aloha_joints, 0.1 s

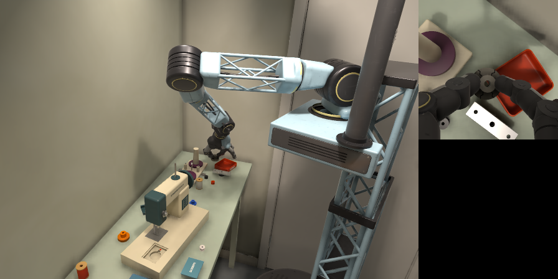R joints -44 83 -48 123 147 34 12, 626 -107 95, 38 -33 -86, -57 -82 7, 16, tips 0 -21 175, 30 104 173, 0 17 178, -30 99 175. Torso joints 765. Camera -188 999 817, 56 -72 -42, -78 -63 3
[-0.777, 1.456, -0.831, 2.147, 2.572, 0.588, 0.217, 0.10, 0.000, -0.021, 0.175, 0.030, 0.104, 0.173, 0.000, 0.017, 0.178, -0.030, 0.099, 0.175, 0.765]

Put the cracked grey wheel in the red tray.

[-0.729, 1.491, -0.831, 2.172, 2.605, 0.622, 0.227, 0.01, 0.000, -0.011, 0.172, 0.030, 0.108, 0.170, 0.000, 0.001, 0.171, -0.030, 0.095, 0.176, 0.765]
